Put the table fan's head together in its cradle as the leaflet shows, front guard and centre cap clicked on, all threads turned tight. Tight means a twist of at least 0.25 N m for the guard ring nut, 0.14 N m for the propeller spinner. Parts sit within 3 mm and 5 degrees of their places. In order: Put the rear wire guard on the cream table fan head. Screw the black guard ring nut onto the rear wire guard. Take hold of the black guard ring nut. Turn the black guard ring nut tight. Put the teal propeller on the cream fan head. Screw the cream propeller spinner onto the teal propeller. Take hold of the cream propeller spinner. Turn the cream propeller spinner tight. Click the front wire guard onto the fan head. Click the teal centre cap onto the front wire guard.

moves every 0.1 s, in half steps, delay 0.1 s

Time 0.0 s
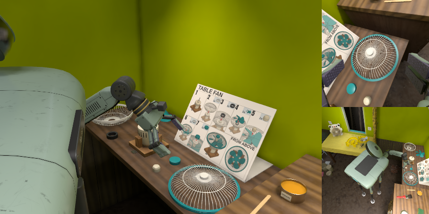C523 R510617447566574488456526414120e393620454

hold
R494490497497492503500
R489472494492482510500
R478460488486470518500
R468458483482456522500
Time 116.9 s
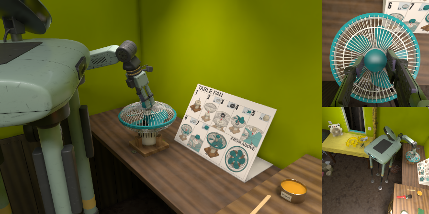C523 R482612528527594521563499422046e385581546

hold
R500498500500500500524
R500496500
hold
R499496499
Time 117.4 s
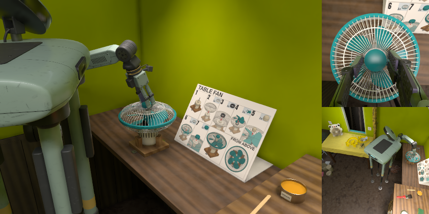C523 R482611528527594521563499422057e385581546

R493480495
R486460491
R473442479
R462436470
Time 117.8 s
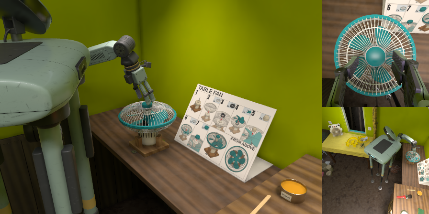C523 R480605527527594521563499422070e385579545

R456440464
R455452465e482480489
R465468473
R474478480
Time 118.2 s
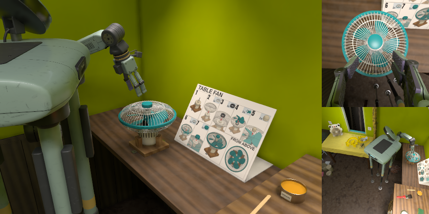C523 R471593519527594521563499422070e380573542

R485488489
hold
hold
hold
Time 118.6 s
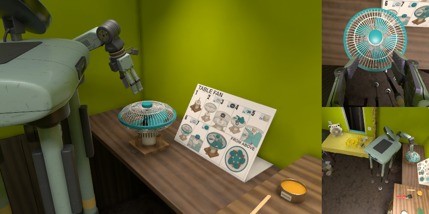C523 R469591518527594521563499422070e379571541

hold
hold
hold
hold
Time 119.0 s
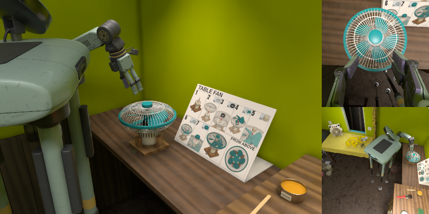C523 R469591518527594521563499422070e379571541

hold
hold
hold
hold
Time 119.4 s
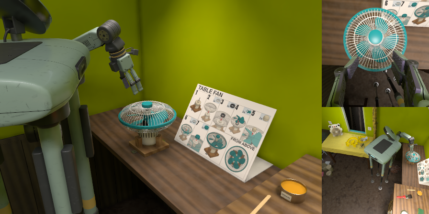C523 R469591518527594521563499422070e379571541

done
